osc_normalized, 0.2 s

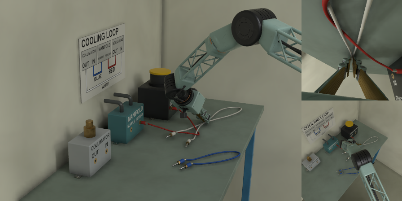R 839 -685 29, -22 -73 -64, 96 -30 0, 8. Base. Camera 357 1280 787, 34 -88 -32, -93 -36 1

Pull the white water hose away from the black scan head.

[0.000, 0.000, 0.000, 0.000, 0.000, 0.000, 0.94, 0.000, 0.000, 0.000]
